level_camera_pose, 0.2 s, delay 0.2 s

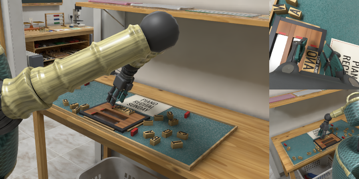R -73 528 1332, -33 90 29, 66 0 75, 52. Camera 601, 1 34 94, 100 -4 0
R482632583467590529566500575052

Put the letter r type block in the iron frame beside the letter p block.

R471628588482594529586501550052
